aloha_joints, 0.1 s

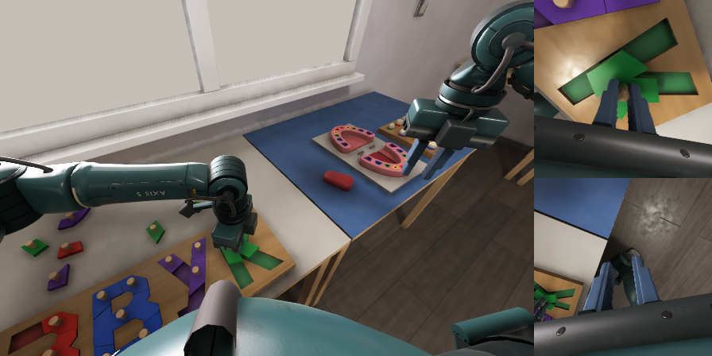R joints 86 79 -62 122 -78 111 77, 341 -346 237, 0 0 -100, -53 -85 0, 24. L joints 82 17 -96 108 -100 86 -22, 360 6 50, 0 2 -100, 92 -40 -1, 13. Torso joints 296. Base. Camera 110 -15 488, 71 -14 -69, -19 -98 0
[1.434, 0.300, -1.668, 1.887, -1.739, 1.499, -0.377, 0.12, 1.503, 1.371, -1.085, 2.122, -1.358, 1.933, 1.340, 0.22, 0.296, 0.000, 0.000, 0.000]

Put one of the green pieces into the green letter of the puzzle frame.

[1.428, 0.300, -1.672, 1.888, -1.745, 1.495, -0.361, 0.00, 1.503, 1.371, -1.085, 2.122, -1.358, 1.933, 1.340, 0.22, 0.296, 0.000, 0.000, 0.000]
